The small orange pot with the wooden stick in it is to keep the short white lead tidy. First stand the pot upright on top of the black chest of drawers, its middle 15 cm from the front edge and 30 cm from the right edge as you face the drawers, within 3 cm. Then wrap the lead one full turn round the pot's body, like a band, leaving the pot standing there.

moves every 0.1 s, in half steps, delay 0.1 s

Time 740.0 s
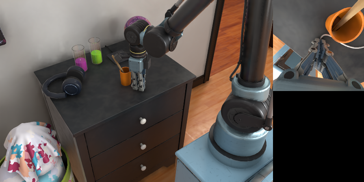C540 R494678474500600500539500592003

R502498499500512500500
R502498499500504500500
hold
hold
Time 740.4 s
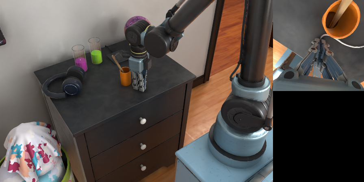C540 R495678474500600500547500588002

R500496498500500500510
R500496498500500500504
R500496498500500500507
R500496500
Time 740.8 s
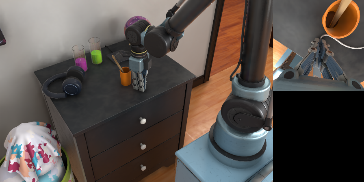C540 R495677474500600500547500588003

R500494500500500500514
R500488498500498500500
R504480499500492500509
R511472505500478500500
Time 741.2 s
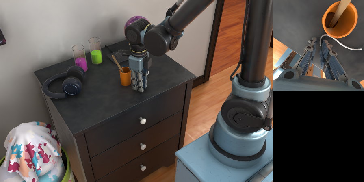C540 R495675475500600500544500590026

R515468512500462500512
R522470518500446500500
R525476523502434500506
R526482529502428500500
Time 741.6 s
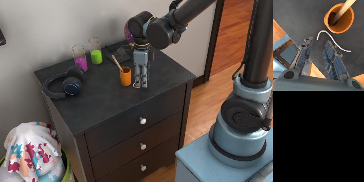C540 R499670478500600499515501599040

R523488531500426500500
R520494534500426500500
R517498537502426500500
R514498541502426500500
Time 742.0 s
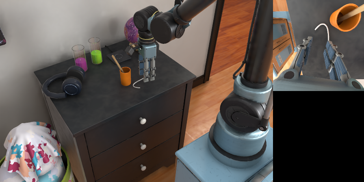C540 R503669485499600499462500593042

R512496544500426498500
R505496545500426498500
R501498546502426500500
R499498545502430500500
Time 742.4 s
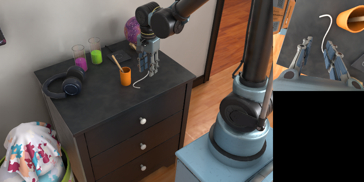C540 R505668495500600499419500559042

R496498542500436500500
R494498532500450500500
R497496520502466500500
R499496510502484500500
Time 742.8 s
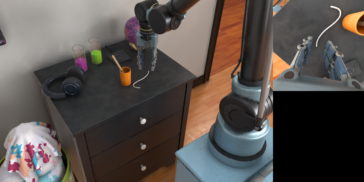C540 R504669503500600499402500521042

hold
R500498498
hold
R500498498500500500496
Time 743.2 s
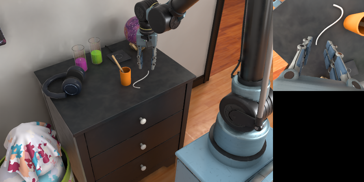C540 R504669504500600500401500517042

R502500499
R502506500500502500488
R504512501500506500500
R505518503500508500493
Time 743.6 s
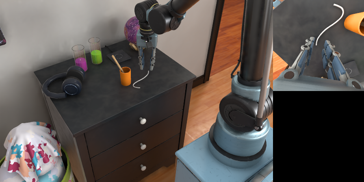C540 R504670504500600500402500519030

R507522504500506500500
R505526503500504500500
R504522501
R502518499500502500500
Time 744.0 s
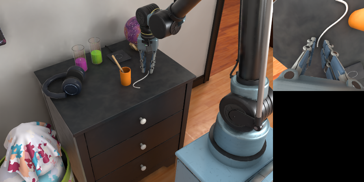C540 R505675505500600500402500522023

R502512499
hold
R500500498
R500500498500500500490
R500500498500500500490
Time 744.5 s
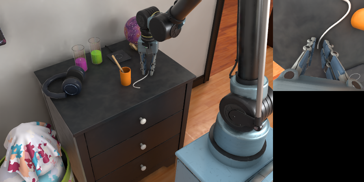C540 R506678505500600500403500523023

R500500498500500500490
R500500500500500500493
R500498500500500500493
R500498498500500500492
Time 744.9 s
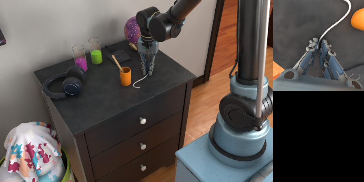C540 R505678505500600500403500523008

hold
hold
hold
hold
R502496500500502500500
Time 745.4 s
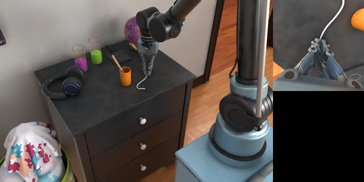C540 R505678505500600500403500523003

R500496500500508500500
R500496498500520500500
R499496498500532500500
R499496498500548500500
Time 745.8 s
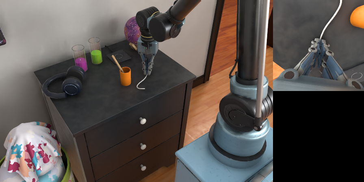C540 R505678505500600500404500529003

R498496500500560500500
R496496499500568500500
R494496499500572500500
R490498498502574500500
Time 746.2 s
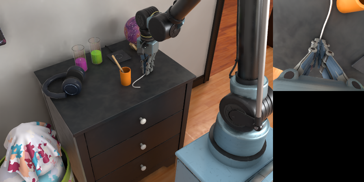C540 R505678505500600500424500566003

R486498499502574500500
R478498498500574500500
R472496497500574500500
R465498491500576500500
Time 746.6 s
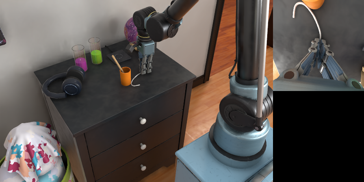C540 R502678505500600500470500595003

R461498484500576500500
R460498478500574500500
R463496474500574502500
R471496476500572502500
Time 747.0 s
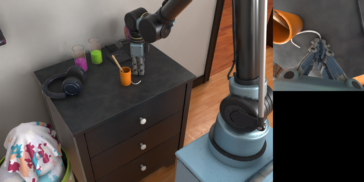C540 R493678502501600500524500597003

R480498481500566502500
R487498486500552500500
R492496490500540500500
R496496493500524500500
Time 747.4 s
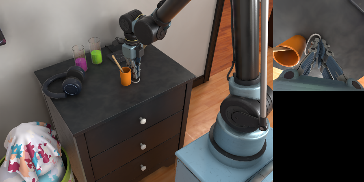C540 R488678498500600500566500575003

R499498496500512500500
hold
hold
hold
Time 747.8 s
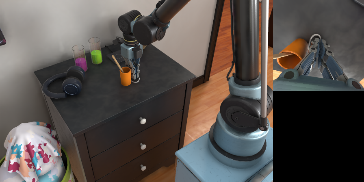C540 R488678497500600500574500567003

hold
hold
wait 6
R506496501
R513496505500502500500
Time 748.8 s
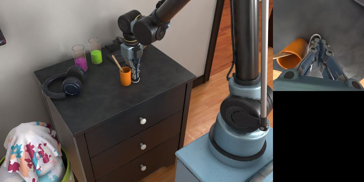C540 R488678497500600500574500567003

R524498510500506500500
R533498515500512500500
R539498516500520500500
R540498514502530500500
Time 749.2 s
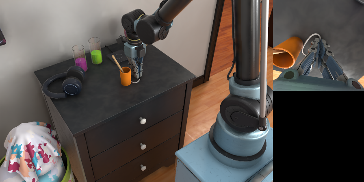C540 R492678499500600500577500564003

R533498508502544500500
R523496500500556500500
R514496495500564500500
R510498492500570500500
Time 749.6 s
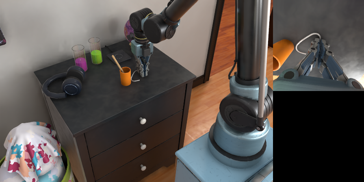C540 R499678501500600500593500537003

R509498490500572500500
R509496490500572500500
R507496489500574500500
R504498491500574500500
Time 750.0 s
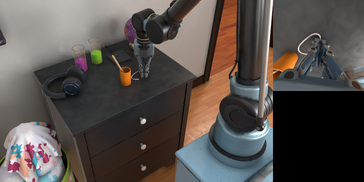C540 R501678500500600500598500479003

R503498488500574500500
R500498485500574500500
R494496484500572500500
R490496483500572500500
